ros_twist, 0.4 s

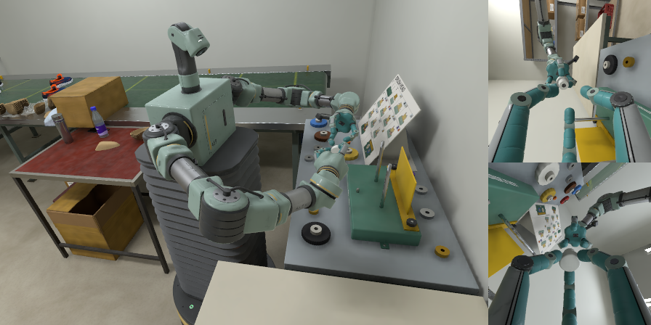R 500 27 234, 0 99 -12, -43 10 90, 28, tips 0 -22 146, 19 11 145, -19 11 146. L 489 137 226, -3 -99 -12, -55 11 -83, 39, tips 0 28 146, 24 -14 147, -24 -14 147. Base. Camera 590 -799 736, -38 75 -54, 92 39 -10

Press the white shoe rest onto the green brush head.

right_twist: {linear: {x: 0.021, y: 0.038, z: 0.036}, angular: {x: -0.97, y: -0.04, z: 0.05}}
right_gripper: {position: 0.012}
right_thumb: {thumb_x: 0.000, thumb_y: 0.009, thumb_z: -0.005}
right_index: {index_x: -0.008, index_y: -0.009, index_z: -0.005}
right_middle: {middle_x: 0.011, middle_y: -0.008, middle_z: -0.006}
left_twist: {linear: {x: -0.084, y: 0.132, z: -0.026}, angular: {x: 0.96, y: -0.26, z: -0.27}}
left_gripper: {position: 0.040}
left_thumb: {thumb_x: 0.000, thumb_y: 0.000, thumb_z: 0.000}
left_index: {index_x: 0.000, index_y: 0.000, index_z: 0.000}
left_middle: {middle_x: 0.000, middle_y: 0.000, middle_z: 0.000}
cmd_vel: {linear: {x: 0.000, y: 0.000}, angular: {z: 0.000}}
